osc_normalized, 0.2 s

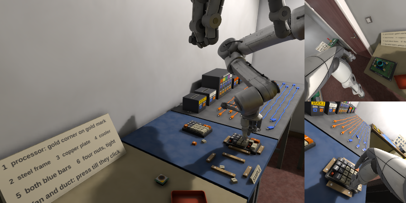R 252 -352 51, 0 0 -100, -87 -49 0, 11, tips 17 32 123, 18 70 124, 7 47 78, -10 44 70. L 672 47 521, 0 0 -100, -100 0 0, 104, tips 9 10 133, 25 -112 135, 6 -113 135, -11 -113 131. Base. Camera 874 288 542, -28 -89 -36, -95 32 -4

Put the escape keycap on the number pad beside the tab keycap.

[0.227, -0.118, 0.011, 0.002, 0.001, 0.021, 0.79, 0.000, 0.000, 0.000, 0.000, 0.000, 0.000, 0.000, 0.000, 0.000, 0.000, 0.000, 0.000, 0.000, 0.000, 0.000, 0.000, 0.000, 0.000, -1.00, 0.000, 0.000, 0.000, 0.000, 0.000, 0.000, 0.000, 0.000, 0.000, 0.000, 0.000, 0.000, 0.000, 0.000, 0.000]
